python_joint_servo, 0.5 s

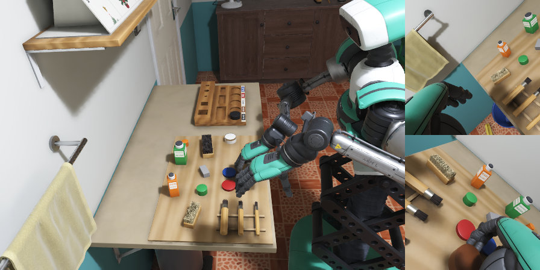R joints 63 3 -79 103 20 -97 76, 402 151 64, 0 0 -100, 99 17 0, 45, tips 15 16 124, 24 77 125, 6 75 125, -10 40 61, -21 40 55. L joints 102 122 -72 134 95 -71 14, 331 421 263, 0 0 -100, -100 0 0, 96, tips 15 12 123, 21 -106 124, 4 -106 125, -13 -107 122, -28 -104 102. Torso joints 239. Base. Camera 286 1014 857, 26 -77 -58, -96 -26 -8
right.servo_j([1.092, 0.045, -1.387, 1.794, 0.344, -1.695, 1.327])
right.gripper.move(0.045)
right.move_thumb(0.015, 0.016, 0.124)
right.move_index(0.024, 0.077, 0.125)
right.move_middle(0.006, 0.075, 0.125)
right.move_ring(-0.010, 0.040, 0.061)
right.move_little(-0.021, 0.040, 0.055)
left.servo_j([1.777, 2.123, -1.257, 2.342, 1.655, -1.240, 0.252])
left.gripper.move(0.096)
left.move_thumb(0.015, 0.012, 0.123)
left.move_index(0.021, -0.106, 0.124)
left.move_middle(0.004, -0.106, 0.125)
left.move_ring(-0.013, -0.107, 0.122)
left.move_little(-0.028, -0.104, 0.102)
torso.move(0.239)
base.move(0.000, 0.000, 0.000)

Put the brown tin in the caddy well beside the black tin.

right.servo_j([1.095, 0.385, -1.299, 2.040, 0.414, -1.649, 1.262])
right.gripper.move(0.030)
right.move_thumb(0.016, 0.031, 0.122)
right.move_index(0.023, 0.069, 0.125)
right.move_middle(0.006, 0.067, 0.123)
right.move_ring(-0.010, 0.041, 0.057)
right.move_little(-0.021, 0.040, 0.052)
left.servo_j([1.777, 2.124, -1.256, 2.342, 1.656, -1.241, 0.251])
